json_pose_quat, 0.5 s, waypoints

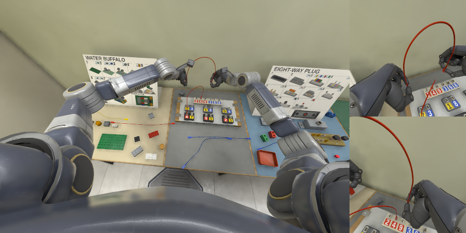R 651 -158 194, 9 49 -87, 100 -2 10, 0, tips 18 34 107, 19 55 108, 6 45 63, -10 43 56, -22 42 51. L 619 -13 221, 3 -45 -89, -100 -6 -1, 0, tips 18 -35 107, 19 -55 108, 6 -45 63, -10 -43 56, -22 -42 51. Base. Camera 100 5 731, 49 5 -87, 9 -100 0
{"right": {"position": [0.651, -0.158, 0.194], "rotation": [0.143, -0.681, -0.686, -0.212], "gripper": 0.000, "thumb": [0.018, 0.034, 0.107], "index": [0.019, 0.055, 0.108], "middle": [0.006, 0.045, 0.063], "ring": [-0.010, 0.043, 0.056], "little": [-0.022, 0.042, 0.051]}, "left": {"position": [0.619, -0.013, 0.221], "rotation": [0.156, 0.707, -0.668, 0.169], "gripper": 0.000, "thumb": [0.018, -0.035, 0.107], "index": [0.019, -0.055, 0.108], "middle": [0.006, -0.045, 0.063], "ring": [-0.010, -0.043, 0.056], "little": [-0.022, -0.042, 0.051]}, "base": [0.000, 0.000, 0.000]}

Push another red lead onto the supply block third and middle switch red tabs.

{"right": {"position": [0.650, -0.157, 0.112], "thumb": [0.018, 0.042, 0.103], "index": [0.020, 0.047, 0.102], "little": [-0.021, 0.041, 0.052]}, "left": {"position": [0.619, -0.012, 0.164], "thumb": [0.019, -0.043, 0.103], "index": [0.020, -0.046, 0.103], "little": [-0.021, -0.041, 0.052]}}
